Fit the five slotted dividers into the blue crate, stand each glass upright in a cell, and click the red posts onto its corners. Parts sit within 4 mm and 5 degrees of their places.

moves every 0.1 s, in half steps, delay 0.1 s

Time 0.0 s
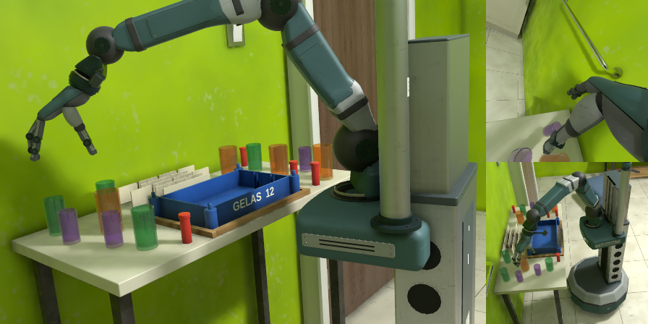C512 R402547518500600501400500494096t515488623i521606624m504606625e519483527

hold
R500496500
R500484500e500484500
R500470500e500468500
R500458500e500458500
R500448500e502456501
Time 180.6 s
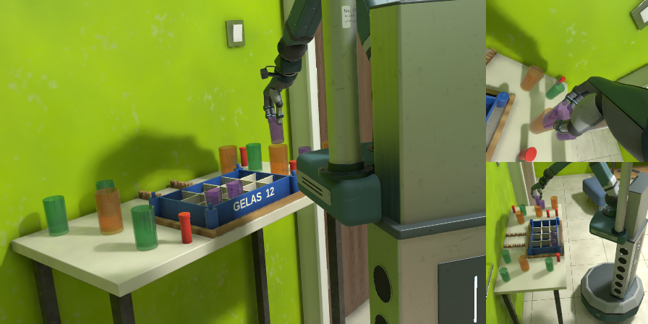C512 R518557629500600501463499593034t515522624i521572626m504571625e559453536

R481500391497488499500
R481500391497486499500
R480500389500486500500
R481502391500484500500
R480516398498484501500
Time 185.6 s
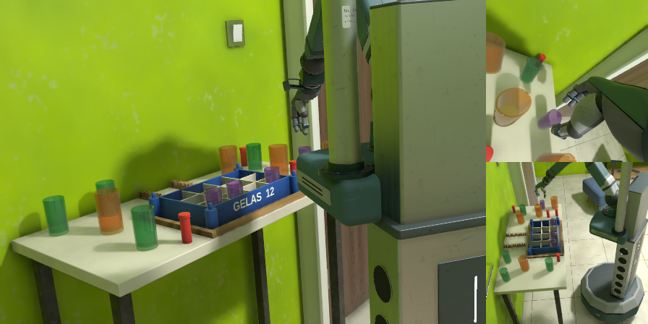C512 R541570652500600499482501598050t515514625i521580626m504580625e563465555

R507534510
hold
hold
R500500500
hold
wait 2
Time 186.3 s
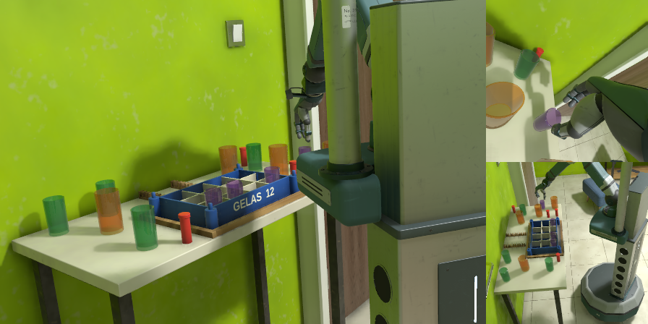C512 R542574654500600500482500598050t515514625i521580626m504580625e563467558

R498522496
R496546493
R496552496
R499540498
R500522500
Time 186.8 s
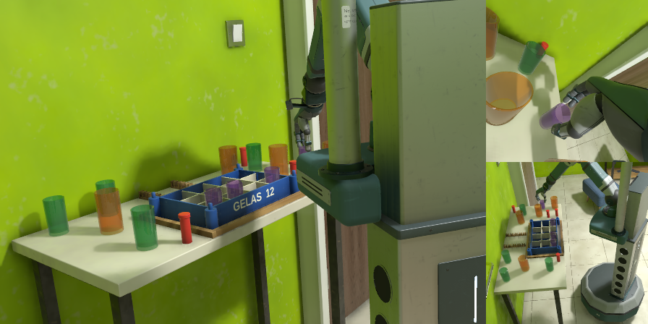C512 R541584653500600500482500598050t515514625i521580626m504580625e562471562

hold
hold
Rt501506500i500495500m500495500
hold
Ri500495500
Rt500505500i500494500m500495500
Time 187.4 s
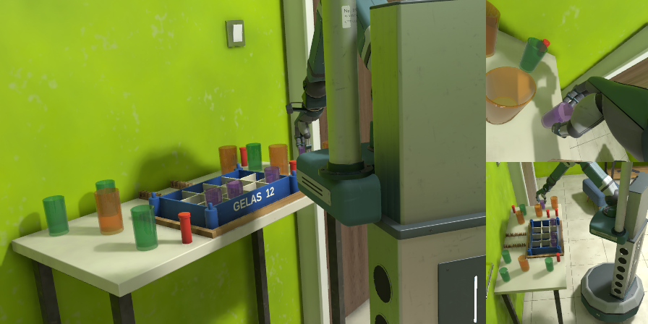C512 R541585653500600500482500598043t515518625i521576626m504577625e562472562

Rt500504500i500494500m500495500
Rt500504500i500494500
Rt500499499i500500499m500495500
Rt500503499i500497499m501500500
Rt500509498i499494498m500499499
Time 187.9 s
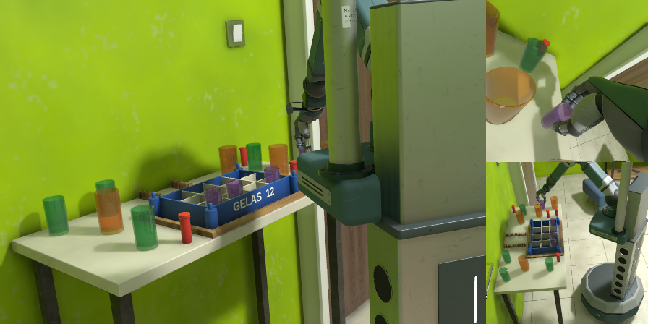C512 R541585653500600500482500598037t515519624i521572625m504570625e562472562

Rt501514498i499491499m500499499
Rt501511498i499493499
Ri500493499
Rm500497499
Ri500492498
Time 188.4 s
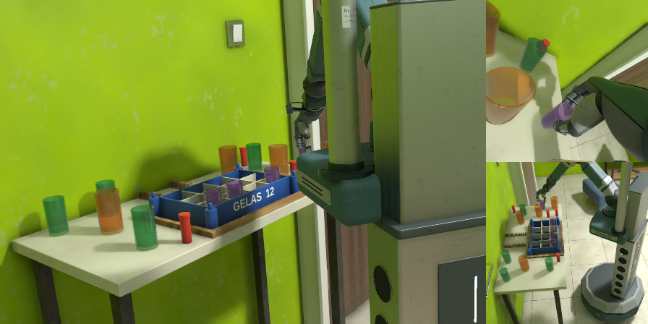C512 R541585653500600500482500598035t515522624i521572626m504571625e562472562

Rt501510498
R500494500t501511498
R500464500
R499430498
R495406491t501512498i499492499
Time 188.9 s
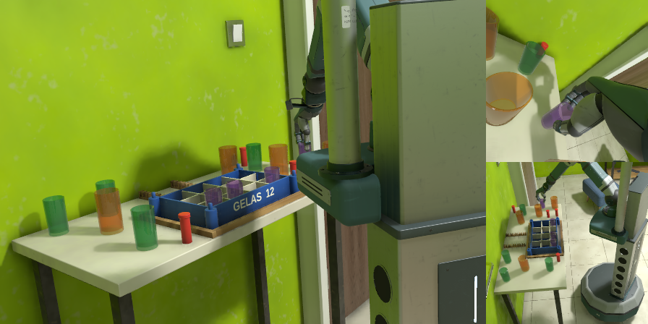C512 R541577653500600500482500598035t515521624i521571625m504571625e562468559

R491400482500498500500t501513497i499491498m501497499
R480412461500494500500
R467432438500492500500
R458460421500488500500t501513498m500496499
R450482411500486500500
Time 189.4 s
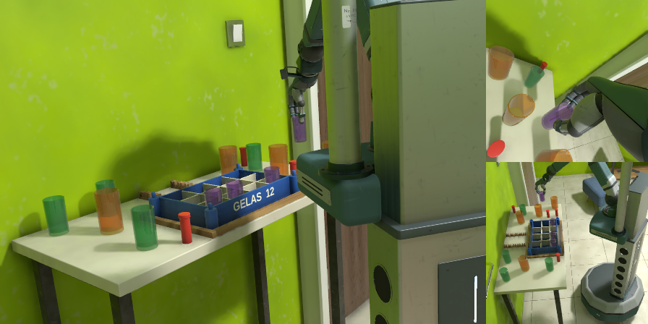C512 R536558643500600501478499597034t515522624i521571625m504571625e563458545

R449494407498486501500
R448498405498484501500
R448500405498482501500
R446500406498482501500
R446500406498482501500
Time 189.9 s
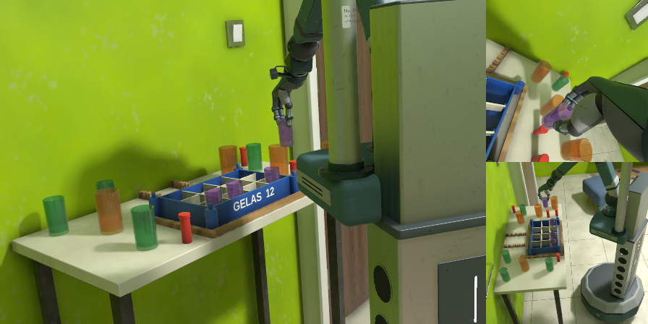C512 R522556615500600501462499593034t515522624i521571625m504571625e562449526

R445500404498480501500
R445500404498478501500
R443500405498478501500
R443500405498476501500
R445504404498476501500
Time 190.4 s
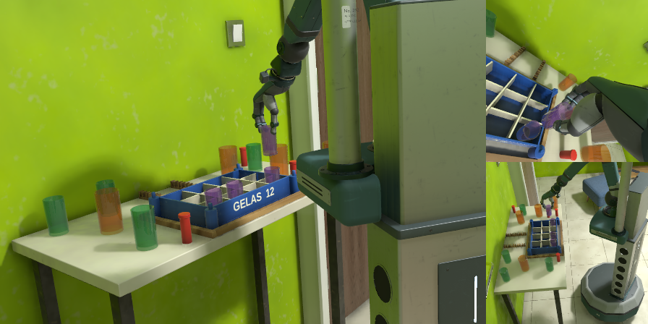C512 R509556590500600501445499583034t515522624i521571625m504571625e564445513

R448520410498476501500
R453536421498478501500
R468552449498486501500
R482556478498494501500
R492536493
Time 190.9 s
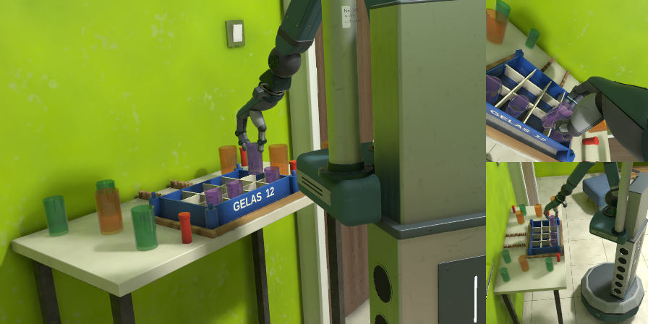C512 R500566574500600500433500574034t515522624i521571625m504571625e560446514

hold
hold
R499500498
hold
hold
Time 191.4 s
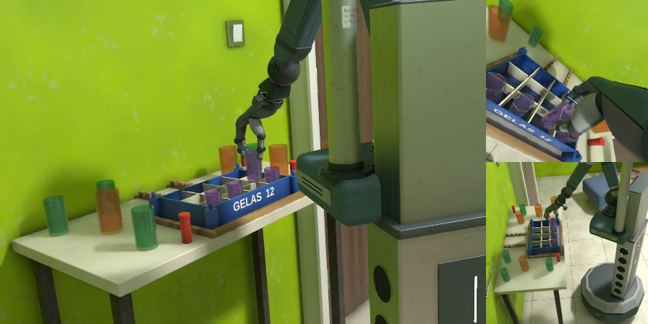C512 R500568574500600500433500574034t515522624i521571625m504571625e559446515

hold
R499516503498502501500
R499536503496504502500
R499552503
R500556500
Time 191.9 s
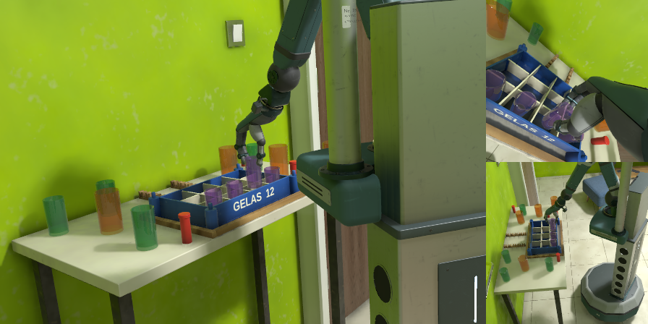C512 R499575574499600499434501575034t515522624i521571625m504571625e554448520

R500550500500500500500
R500536500
R500518500
hold
R502500499
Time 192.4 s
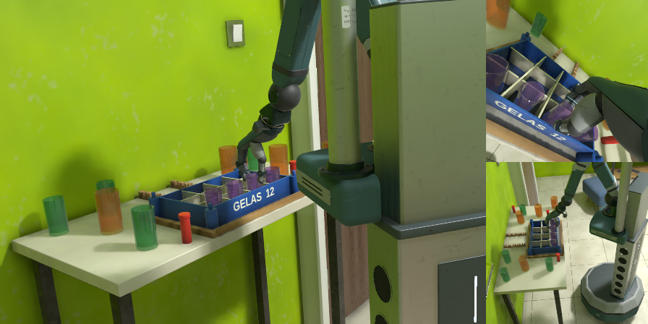C512 R499583574499600498434501575034t515522624i521571625m504571625e549452526

hold
Rt501510498i500493499m500497500
Rt500503500i500498500m500499500
Rt500499500i500501500m500501500
Rt500497500i500503500m500503500
Rt500495500i500505500m500505500
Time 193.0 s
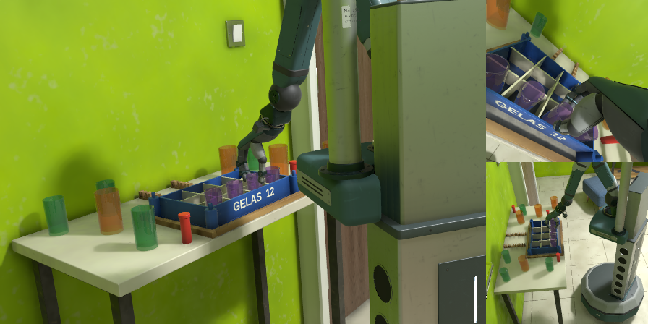C512 R500583574499600499434501575037t515520625i521572626m504572625e549452526

Rt500495500i500505500m500506500
Rt500497500m500504500
hold
R500494500
R496466497
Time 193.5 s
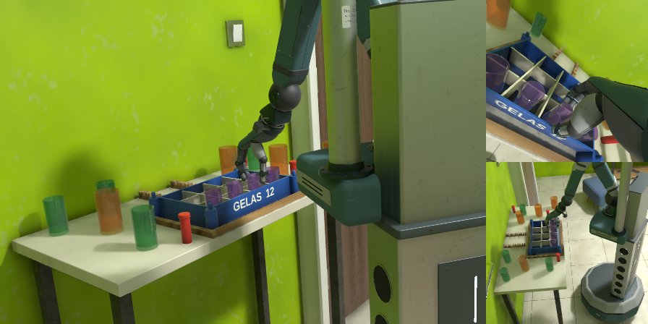C512 R500583574499600498434501575047t515516625i521578626m504578625e549452526

R492436493500496500500
R480432479502488499500
R466446468505480497500t500495500i500505500m500505500
R459470463507474496500t500494500i500506500m500506500
R458488461509470495500
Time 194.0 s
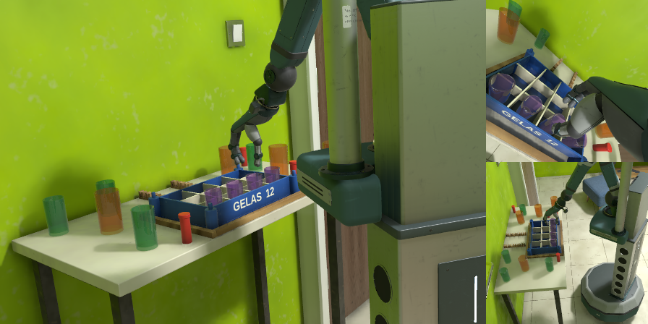C512 R494569569500600501426499568051t515514625i521580626m504580625e557447515

R455496455511468495500
R451500451509466495500
R448500450509468495500
R447500448510468497500
R448500446510468497500
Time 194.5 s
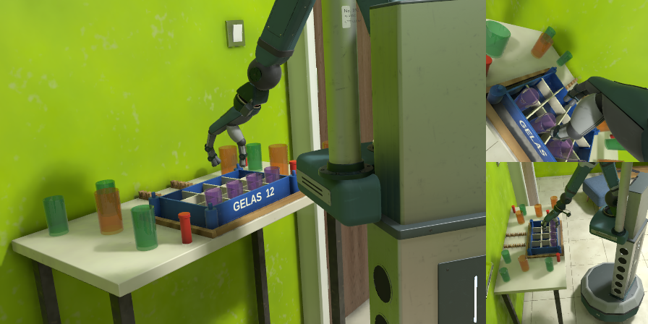C512 R482568558503599511410498543058t515510625i521584626m504583625e553447513

R446500447510468497500
R445502445511468499500
R445502445511468499500
R446500442511468499500
R446500442511468499500
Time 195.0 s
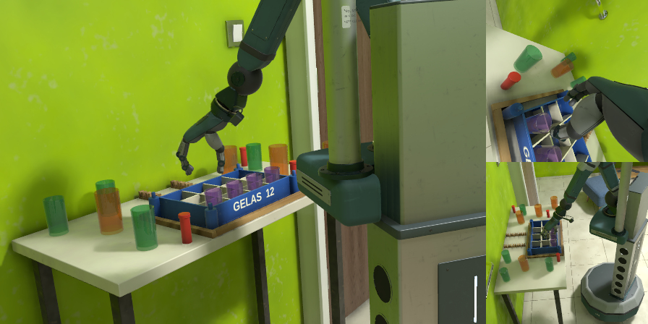C512 R470569546501598521401497516058t515510625i521584626m504583625e548448511

R443500441511468499500
R443500439512468501500
R442500438512468501500
R442502438512468501500
R439502437513468503500
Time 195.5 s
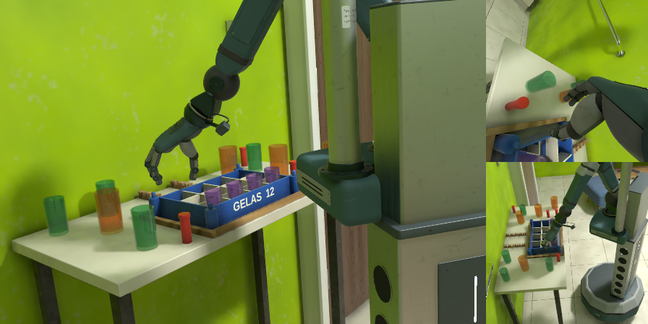C512 R453568530493594532401499483058t515510625i521584626m504583625e539451508

R441500436513470503500
R450500445510474502500
R460502457507480501500
R478514475
R493522490501496502500
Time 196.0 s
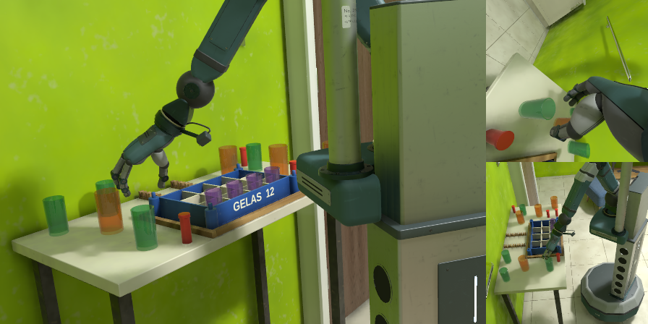C512 R440569517484591539408500461058t515510625i521584626m504583625e532455504

R498518496
hold
hold
hold
hold
R504524498
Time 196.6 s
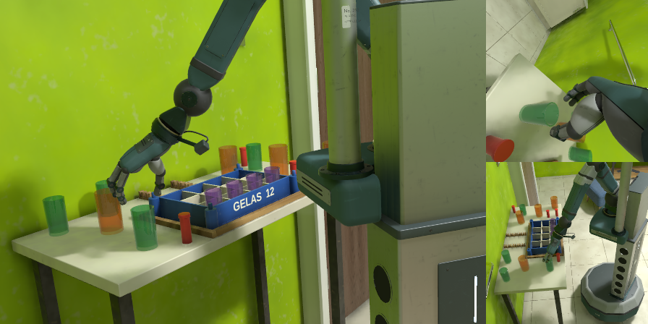C512 R439572516483590539408500460058t515510625i521584626m504583625e530456504

R506546499
R504550500
R502540499
R502524499
R500508500
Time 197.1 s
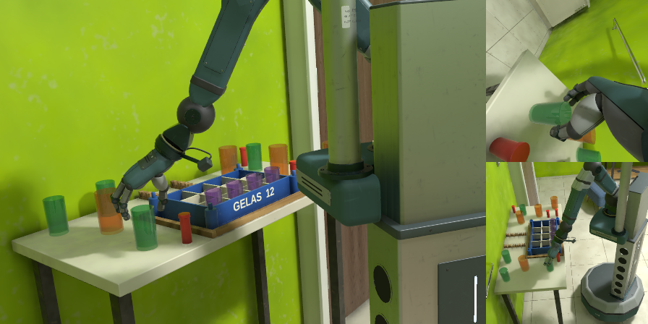C512 R440582516483591539408500460058t515510625i521584626m504583625e523460505

hold
Rt500506500i500495500m500495500
hold
Rt500506500
Rt500504500i500495500m500495500
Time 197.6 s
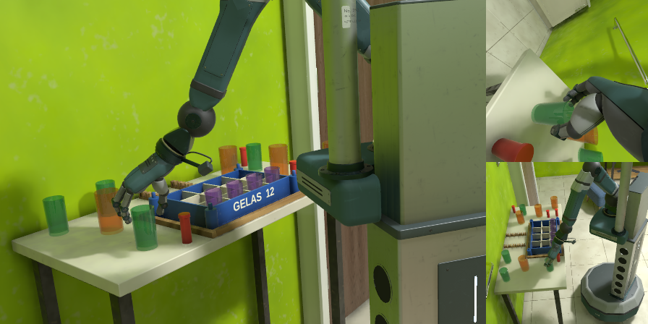C512 R440583516483591539408500460050t515515625i521580626m504579625e523460505

Rt500504500i500495500m500495500
Rt500504500i500495500
Rt500502500i500499500m501500500
Rt501507499i500497499m501499499
Rt501512498i499494499m500497499
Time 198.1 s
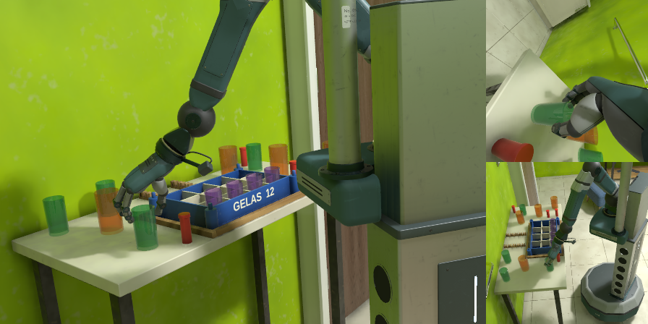C512 R440583516483591539408500460045t515516625i521576626m504577625e523460505

Rt501514498i499492499m500496499
Rt501514498i499491499m500494499
Ri500490499
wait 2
R500462500
R502424504500502500500
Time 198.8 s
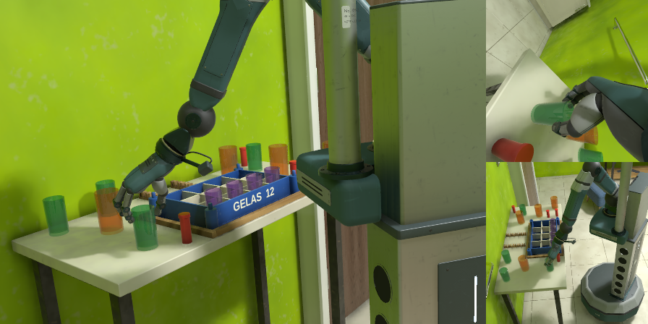C512 R440583516483591539408500460043t515518625i521575626m504576625e523460505

R513404516500504500500
R523406533500508500500
R536428558500514500500
R549454579500518500500
R557478590500522500500
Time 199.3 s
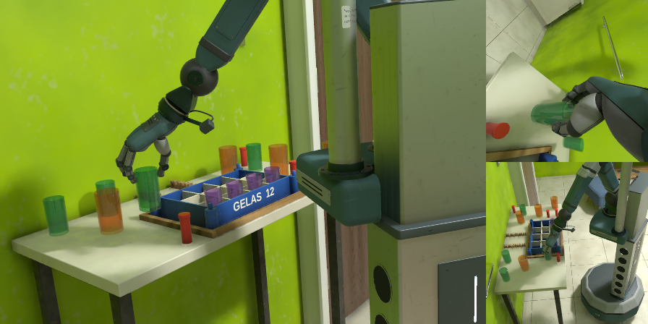C512 R446560525486591540405499468043t515518625i522575626m504576625e543449506

R558492594499524498500
R559498595499524498500
R559500595502524499500
R553502583502522499500
R542502566502518499500
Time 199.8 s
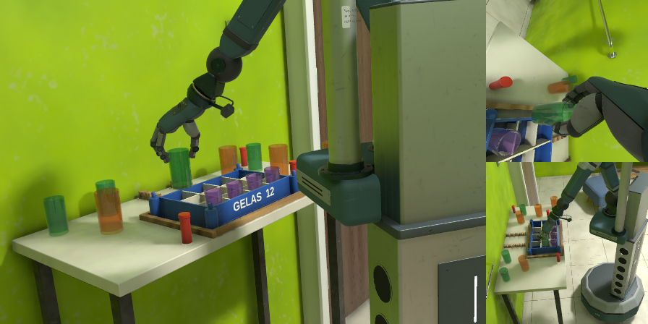C512 R461559548495591542401500488043t515518625i522575626m504576625e550447510

R524510539
R509516518
R503512505
hold
R501500502
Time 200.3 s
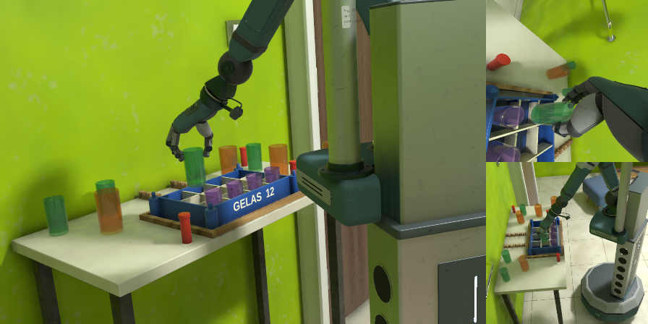C512 R465561555498591542400500494043t515518625i522575626m504576625e550448511

hold
hold
hold
hold
R499524498498502501500
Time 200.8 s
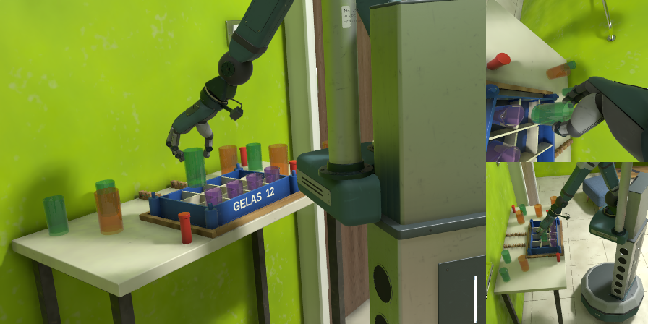C512 R465561555498591542400500494043t515518625i522575626m504576625e550448511

R498548496
R496568497497502499500
R499574498
R500566500500500500500
R500552500
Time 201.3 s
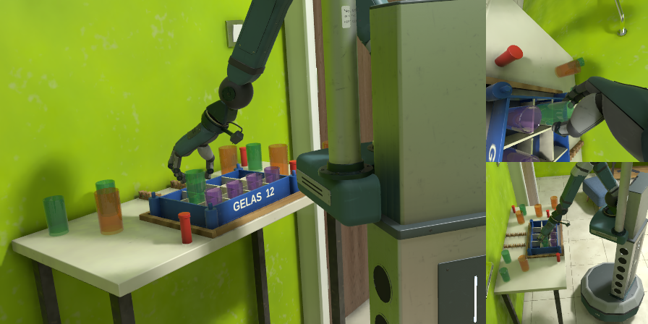C512 R465578555498591541400500495043t515518625i522575626m504576625e537454517

R502528499
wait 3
R500502500t500510499i500493499m500496500
Rt500503500i500498500m500499500
Rt500499500i500501500m500501500
Rt500497500i500504500m500503500
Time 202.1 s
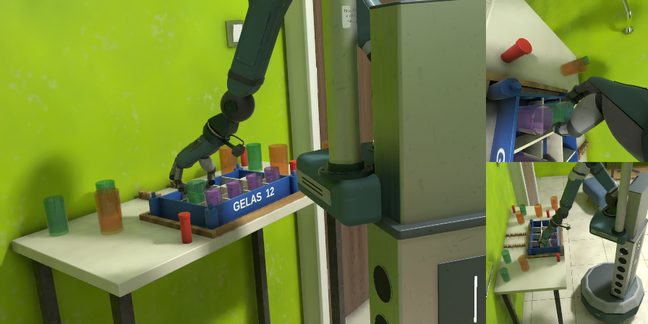C512 R465581555498591541400500495045t515516625i522576626m504577625e534455519

Rt500495500i500505500m500505500
Rt501495500i500506500m500506500
Rt500497500i500504500m500503500
Ri500501500
R500492500
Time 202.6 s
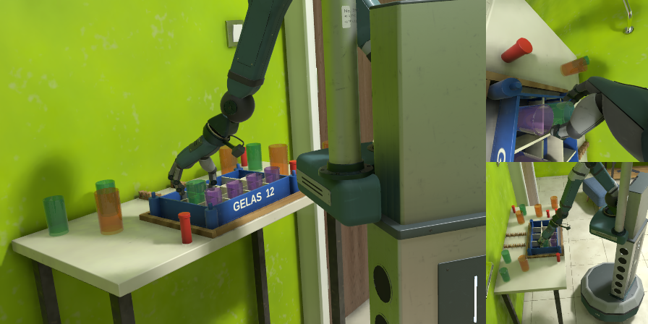C512 R465581555498591541400500495055t515512625i522582626m504582625e534456519

R500460500
R493432504
R462436517499500498500
R425460533496498493500t500498500i499502500m500502500
R402484545497498490500
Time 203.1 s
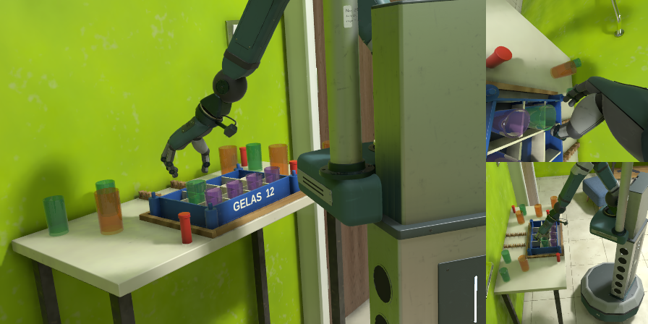C512 R457569558500592540400502495056t515511625i521582626m504582625e538453517

R397494545498498492500
R397498545496498493500
R397500545496498493500
R396500546498498492500
R396500546499498494500
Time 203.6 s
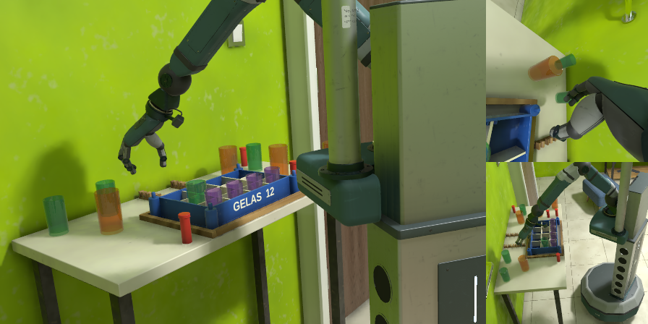C512 R429568570508593537401511493059t515510625i521583626m504584625e520467525

R397500545499498494500
R399500544499498494500
R412500540497498495500
R432502530498498496500
R462512517
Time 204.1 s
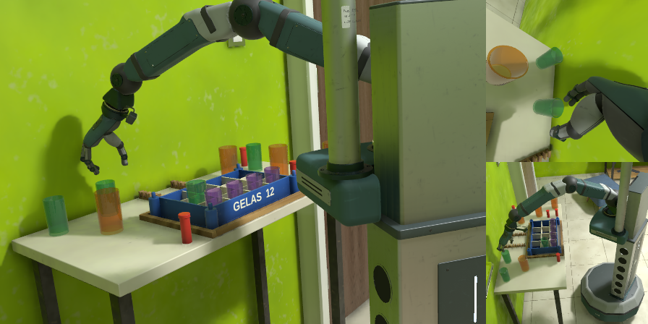C512 R405569581514593535402518491059t515510625i521583626m504584625e504491532

R487520506
R500514500
hold
R500500500
hold
hold
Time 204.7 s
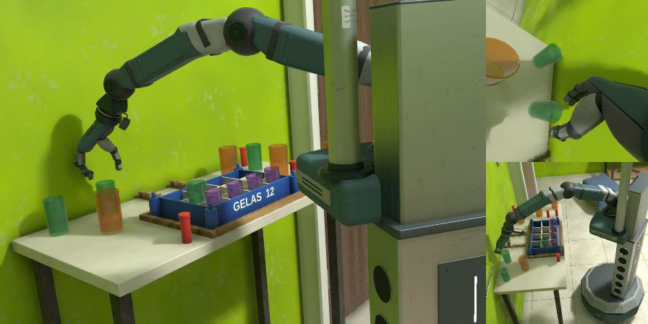C512 R404572581513593535402517491059t515510625i521583626m504584625e502495533

R498524501
R494548501
R496552502
R498540501
R502522499
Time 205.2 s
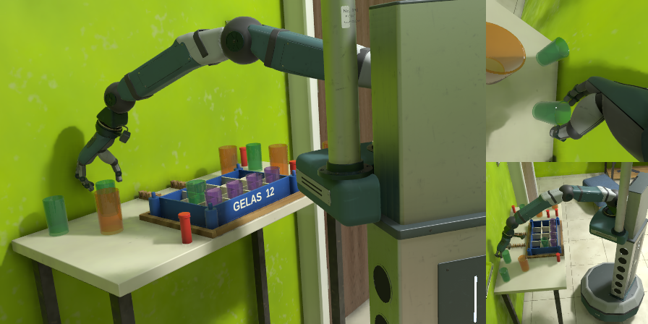C512 R403581581513593535402517491059t515510625i521583626m504584625e501499534

hold
hold
Rt500504500i500497500m500495500
hold
Rt500505500i500497500m500495500
Rt500504500i500495500m500495500
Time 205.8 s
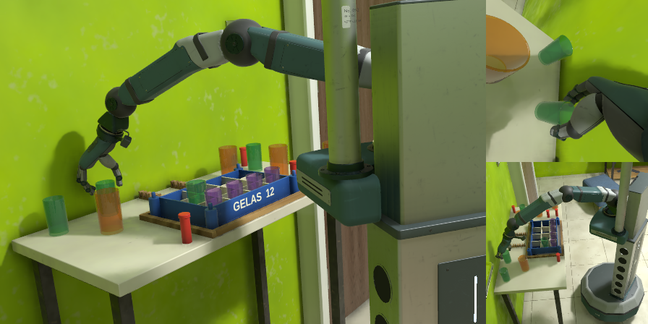C512 R403582581513593536402517491053t515513625i521581626m504580625e500500534

Rt500504500m500495500
Rt500504500i501494500m500495500
Rt500504500i501499500m500495500
Rt500503499i500497499m500499499
Rt501508499i500495499m500499499
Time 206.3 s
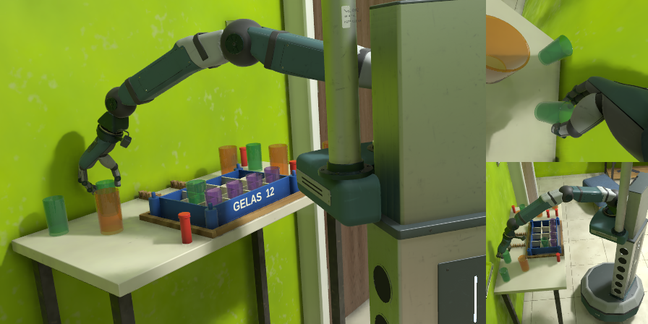C512 R403582581513593536402517491045t515515625i521577626m504574626e500500534

Rt501513498i499491499m500497499
Rt501513498i500491499
Rt501514498i499490498m500495499
Rm501494499
hold
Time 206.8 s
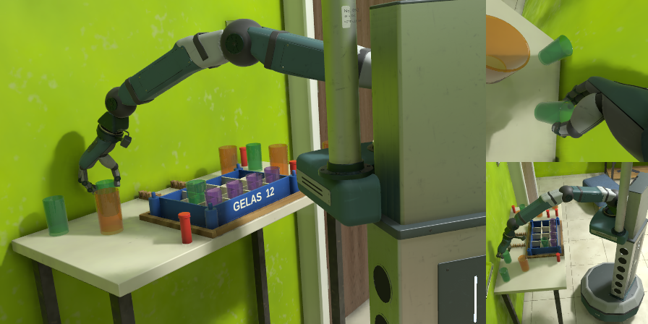C512 R403582581513593535402517491043t515517624i521576626m504574625e500500534

hold
R500466500
R504430500
R517408498
R533408495500500500500
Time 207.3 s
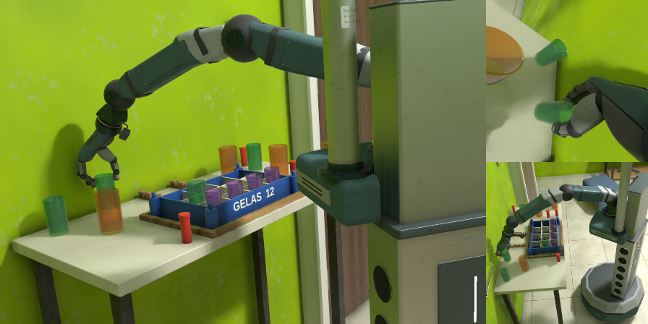C512 R403573581513593536402517491043t515517624i521576625m504574625e503493533

R555424490500502500500
R579448487500504500500
R595472484499504498500
R599488484499506498500
R601496483499506498500
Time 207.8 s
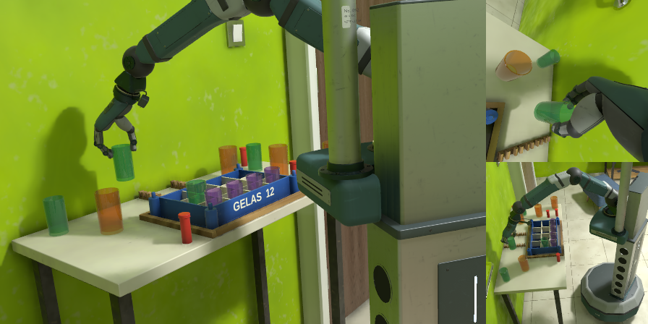C512 R422559578513592536402517493043t515517624i521576625m504574625e518470528

R601500483499506498500
R601500483499506498500
R602500484499506498500
R602500484499508498500
R602500484499508498500
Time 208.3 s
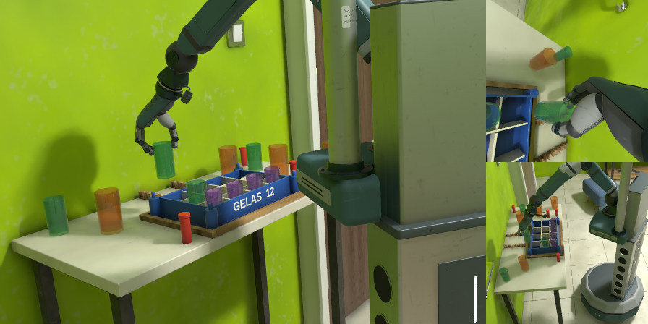C512 R449559573515593535401517499043t515517624i521576625m504574625e536455521

R602498484499508498500
R597498484499508498500
R583500487500508500500
R563502493500506500500
R535510498499504498500
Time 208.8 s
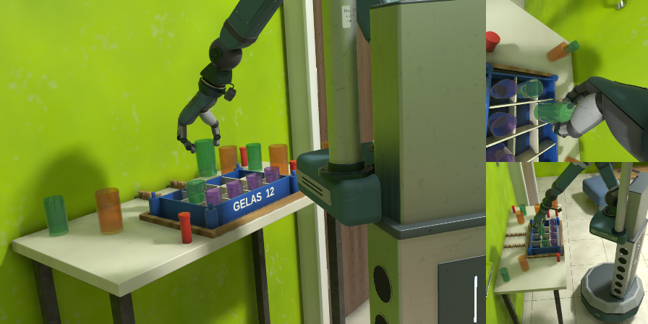C512 R474559569517593534402516506043t515517624i521576625m504574625e551448515

R513516503
hold
R500504500
hold
hold
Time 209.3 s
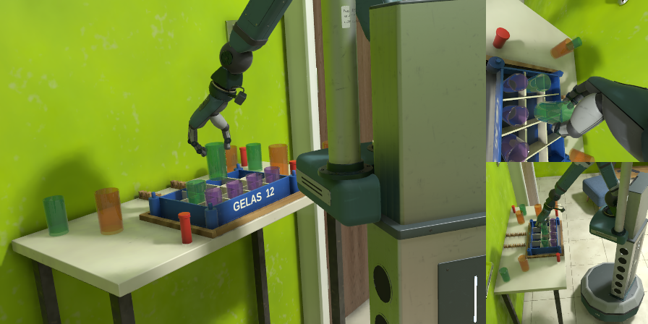C512 R477561569519593533402517507043t515517624i521576625m504574625e550448516

hold
R497522504
R496546504
R497566504
R498572501
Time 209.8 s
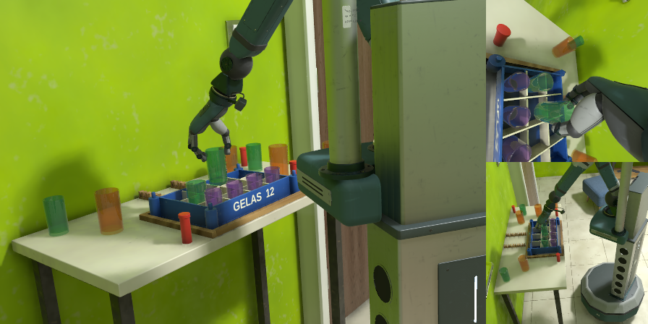C512 R476568570519593533402517507043t515517624i521576625m504574625e545451519

R500566500
R500550500
R501526497
R501508497
hold
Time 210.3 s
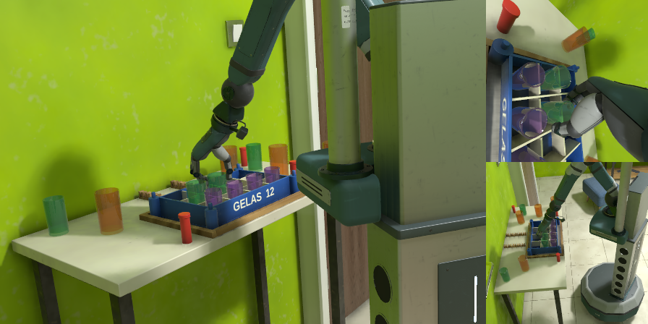C512 R476581570519593533402517507043t515517624i521575625m504574625e538455524

hold
R500500500t500511498i500493499m500496499
Rt500504500i500498500m500499500
Rt500499500i500501500m500501500
Rt500497500i500503500m500503500
Rt500495500i500505500m500505500
